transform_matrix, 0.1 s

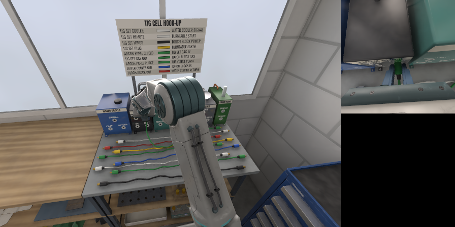R 687 157 124, 52 -3 -86, -5 -100 0, 17. Base. Head -11 37. Camera 9 134 654, 79 -15 -60, -18 -98 0
matrix: 0.854 -0.050 0.517 0.687 -0.040 -0.999 -0.029 0.157 0.518 0.004 -0.855 0.124; gripper: 0.017
base: 0.000 0.000 0.000
head: -0.185 0.641

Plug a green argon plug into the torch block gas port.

matrix: 0.854 -0.049 0.519 0.687 -0.040 -0.999 -0.029 0.157 0.519 0.004 -0.855 0.124; gripper: 0.000
